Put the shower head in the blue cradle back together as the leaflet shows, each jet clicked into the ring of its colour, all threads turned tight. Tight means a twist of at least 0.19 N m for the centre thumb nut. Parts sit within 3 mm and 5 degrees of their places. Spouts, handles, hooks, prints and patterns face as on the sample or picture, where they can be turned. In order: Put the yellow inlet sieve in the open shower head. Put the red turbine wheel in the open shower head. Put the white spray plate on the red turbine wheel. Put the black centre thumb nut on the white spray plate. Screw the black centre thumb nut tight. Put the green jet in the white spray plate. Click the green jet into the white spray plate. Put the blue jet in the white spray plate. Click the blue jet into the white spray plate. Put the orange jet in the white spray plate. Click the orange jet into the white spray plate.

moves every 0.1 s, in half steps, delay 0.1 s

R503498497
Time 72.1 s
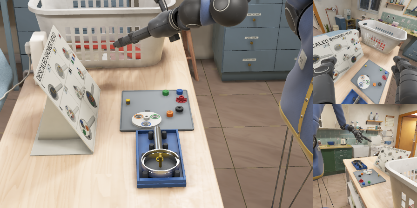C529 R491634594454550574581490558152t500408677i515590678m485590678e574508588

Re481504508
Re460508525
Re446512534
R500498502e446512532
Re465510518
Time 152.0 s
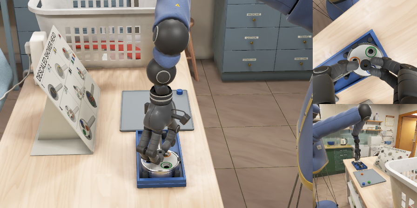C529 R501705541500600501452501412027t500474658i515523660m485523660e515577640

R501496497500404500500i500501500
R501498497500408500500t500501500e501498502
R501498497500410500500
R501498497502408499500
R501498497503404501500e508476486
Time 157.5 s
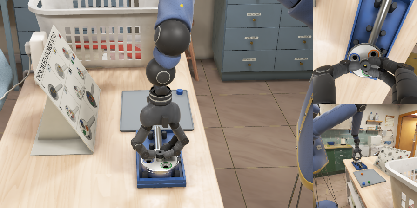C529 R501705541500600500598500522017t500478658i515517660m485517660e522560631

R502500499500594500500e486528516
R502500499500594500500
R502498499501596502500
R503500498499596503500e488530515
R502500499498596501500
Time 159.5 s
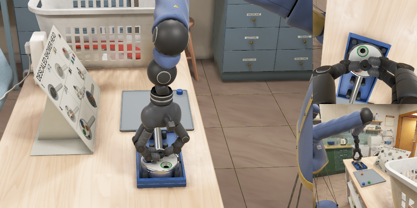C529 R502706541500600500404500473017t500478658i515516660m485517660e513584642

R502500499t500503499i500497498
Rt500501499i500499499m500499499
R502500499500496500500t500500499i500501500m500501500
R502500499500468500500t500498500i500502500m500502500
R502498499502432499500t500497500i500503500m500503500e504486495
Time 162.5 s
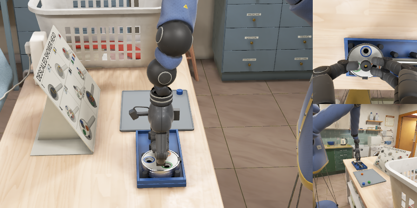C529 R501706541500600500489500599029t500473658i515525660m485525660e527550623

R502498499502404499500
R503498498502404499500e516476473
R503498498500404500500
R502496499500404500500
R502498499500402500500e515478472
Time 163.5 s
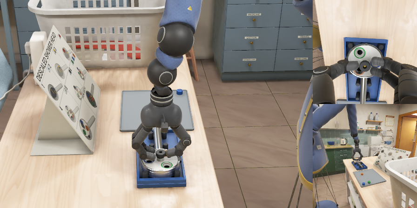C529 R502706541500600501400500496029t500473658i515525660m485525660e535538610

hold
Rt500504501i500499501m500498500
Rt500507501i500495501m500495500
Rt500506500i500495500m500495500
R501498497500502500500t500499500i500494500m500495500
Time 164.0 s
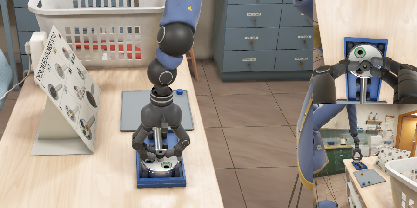C529 R502706541500600501400500496022t500478659i515522661m485522660e535538610

R501498497500504500500i500494500m500495500
R501498497500510500500i500495500m500499500
R502498499500520500500i500494500
R502498499500540500500i500498499
R502498499500564500500t500504498i500498498m500496498e486516516
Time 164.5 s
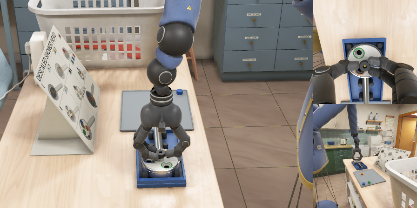C529 R502706541500600500400500508020t500475659i515515661m485519661e534539611

R501498497500576500500t500507496i500497497m500494497
R502498496501578502500t500510495i500494496m500492496
R502498496499578503500t500511495i500492496m500491496
R501498497498578501500e486522523
R501498497500578500500t500510496i500492497m500490496
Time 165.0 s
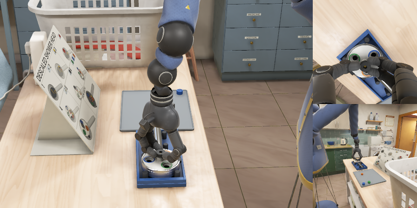C529 R502706541500600500430500571015t500478658i515514659m485517660e531544617

R501496497500578500500
R501498497500578500500
R501498497500580500500e486524518
R501498497501580502500
R501498497499578503500
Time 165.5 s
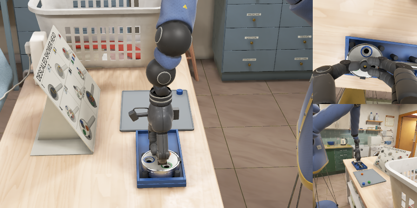C529 R501706541500600501496499600015t500478658i515514660m485517660e527549622

R501498497498578501500t500507497i500495498m500492497e487524520
R501498497500580500500t500508496i500494497m500491496
R501498497500580500500t500510495i500493496
R502498499500578500500m500489495
R502498496500578500500e487524517
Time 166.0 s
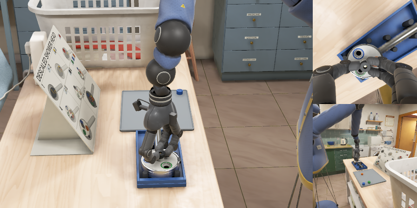C529 R501706541500600500564500576015t500479658i515513659m485518660e524555627

R502498496501580502500i500495497
R502498496501566502500
R502498496500544500500
R501498497500494500500
Ri500498499m500487494
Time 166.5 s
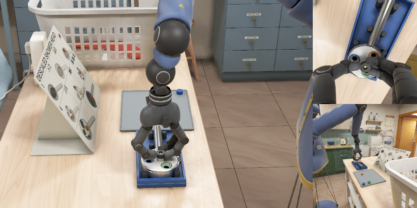C529 R501706541500600500594500534014t500479658i515511658m485519660e521561632

hold
hold
hold
R502500496501524502500
R502500496501542502500t500513493i500494497m500485492e493512504
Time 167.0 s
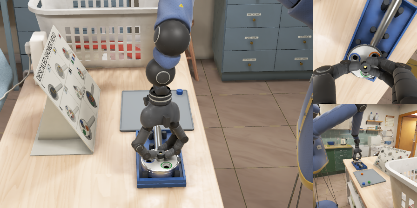C529 R501706541500600500592500540014t500479658i515511659m485519660e521560631

R501500494500532500500t500514493i500494497m500484492
Rt500515492i500493497m500482491
Rm500481491
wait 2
R501498497500500500500
hold
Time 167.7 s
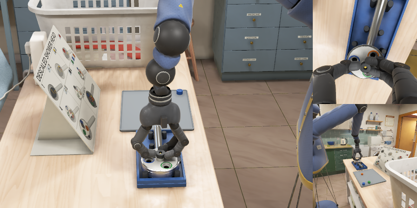C529 R501706542500600501597500524012t500479658i515509658m485519660e521562632

hold
hold
R502498499500500500500
Rt500516492i500495498m500480490
hold
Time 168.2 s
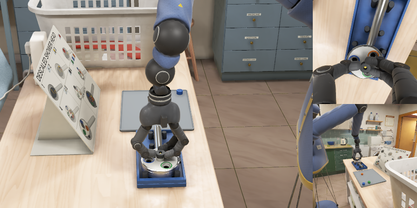C529 R501706542501600500597499526012t500479658i515509659m485519660e521562633

hold
Rt500511494i500496498m500485493
Rt500503498i500499499m500495498
Rt500499500i500501500m500501500
Rt500498500i500502500m500502500
Rt500497500i500504500m500503500
Rt500496500i500506500m500503500
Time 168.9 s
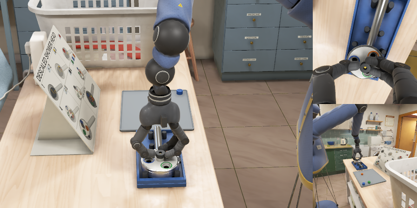C529 R501706542501600500597499525017t500477658i515510659m485522661e521562633

Rt500493500i500517501m500507500
Rt500497500i500519501m500506499
R502498496m500502499
Rt500501500i500504500
R501496497i500498500m500498500
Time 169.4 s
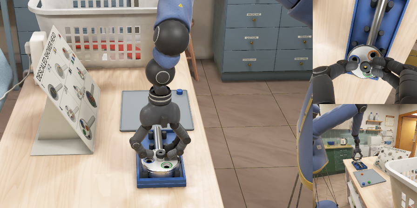C529 R501706542501600500597499525034t500472658i515529660m485528660e521562633

R501488494501502502500
R502478496501506502500
R504464507500510500500
R502458522500512500500
R504468545500518500500
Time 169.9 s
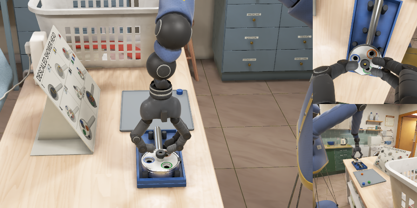C529 R501700543500600500598500520031t500472658i515526660m485526660e523559634

R507484564500524500500e524494561
R508494580500530500500
R507496590500534500500
R508496599502536499500e534508592
R508496603502536499500e541506592
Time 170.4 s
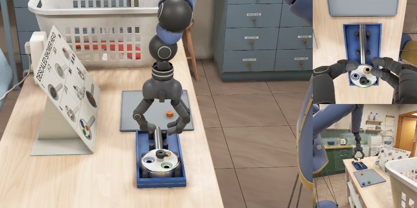C529 R503697563500600500600500493031t500472658i515526660m485526660e530558653

R509498605502536499500e547508593
R511498604500536500500e551512593
R509498605501536502500e555512591
R508498603503536501500e555514588
R508498603502538499500e559516583
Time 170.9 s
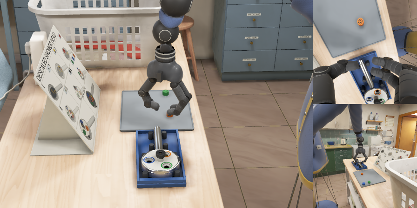C529 R505697593499600500592500460031t500472658i515526660m485526660e544560679

R508496603502538499500e564518583
R509496605502536499500e567518581
R509498605503536501500e568520575
R509498605503536501500e571522571
R510498602502536499500e571524569
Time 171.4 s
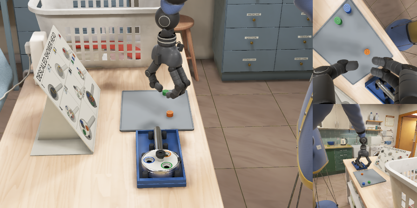C529 R507697622500600500572500431031t500472658i515526660m485526660e562564701

R510498602500536500500e573524563
R508504599503536501500
R507512590503536501500
R507522578502534499500
R504532563502528499500e531562546
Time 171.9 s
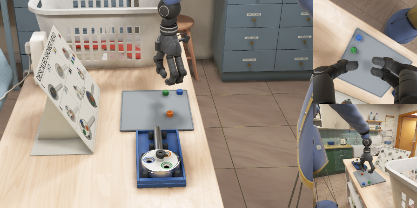C529 R509699649500600499545499411031t500472658i515526660m485526660e581571718

R504536547503522501500e520564539
R505532530503516501500
R502520515501510502500
R500510504501506502500
R501504502
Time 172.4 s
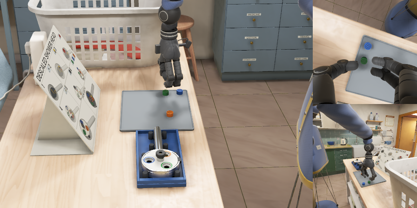C529 R509708659500600500530500404031t500472658i515526660m485526660e586583726

hold
hold
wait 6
R501498497
R499504498
R496510498
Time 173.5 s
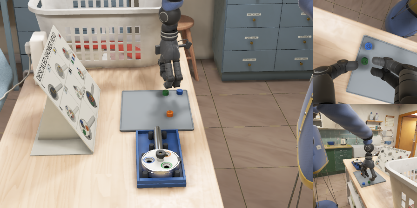C529 R509708660500600500529500404031t500472658i515526660m485526660e586584726

R492518498
R491522496
R495522496
R501520497
R501516497
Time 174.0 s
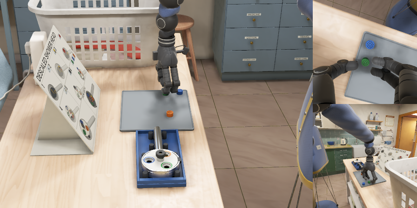C529 R507714660500600500529500404031t500472658i515526660m485526660e583586725

R501512497e496506500
hold
hold
hold
R502498499t500503500i500496500m500496500
Rt500504500i500495500m500495500
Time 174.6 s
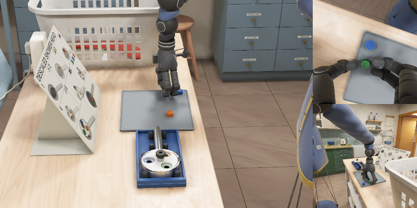C529 R507717659500600500529500404031t500472658i515526660m485526660e582587725

Rm500495500
Rt500503500i500495500m500495500
Rt500503500i500495500m500495500
Rt500503500m500495500
Rt500504500i500495500m500495500
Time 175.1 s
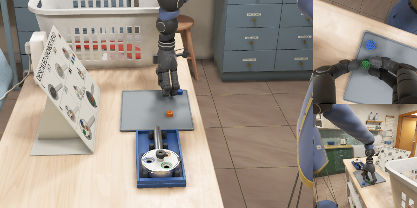C529 R507717660500600500529500404020t500477659i515519660m485519660e582587725

Rt500504500i500495500m500495500
Rt500504500m500495500
Rt500499500i500499500m500500499
Rt500501498i500499499m500498498
Rt500503497i500498498m500497497
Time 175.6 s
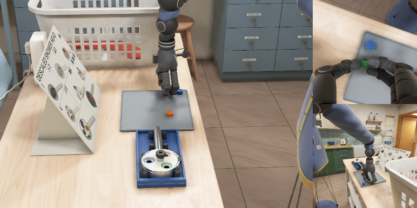C529 R507717660500600500529500404012t500480659i515515660m485515661e582587725

R501496497t500505497i500497498m500496498
R501486497
R502474496500498500500i500496498
R503454493500492500500m500495498
R501436487500484500500
